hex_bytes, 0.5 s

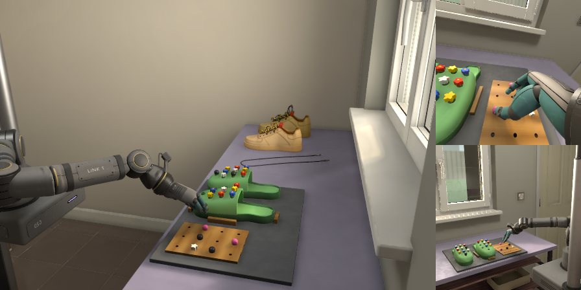R -61 519 950, 35 82 45, 79 0 -61, 21, tips 13 16 104, 12 63 105, 6 36 62. Base. Camera 617, 0 33 94, 100 1 0

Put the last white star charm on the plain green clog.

4219BF7499A97E5581BC1800800800800800800800800800800800800
